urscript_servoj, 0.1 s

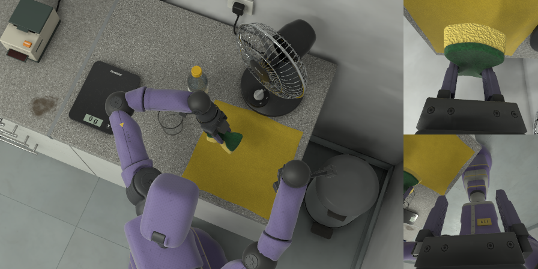R joints 132 0 -91 44 -62 115 -130, 379 4 1207, 0 0 -100, 0 -100 0, 68. L joints 71 93 -57 122 107 -73 -26, 309 255 1013, 25 -36 -90, 81 58 -1, 32. Torso joints 357. Camera 104 -212 2708, 8 28 -96, 92 -38 -3
servoj([2.3054, -0.0068, -1.5816, 0.7667, -1.0800, 2.0083, -2.2604]) # right
rq_move(0) # right
servoj([1.2344, 1.6212, -0.9986, 2.1265, 1.8654, -1.2753, -0.4521]) # left
rq_move(137) # left
set_torso([0.357])

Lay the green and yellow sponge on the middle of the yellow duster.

servoj([2.3057, -0.0063, -1.5809, 0.7677, -1.0789, 2.0090, -2.2594]) # right
servoj([1.1724, 1.4127, -1.0422, 2.0090, 1.7957, -1.2780, -0.6415]) # left
rq_move(147) # left
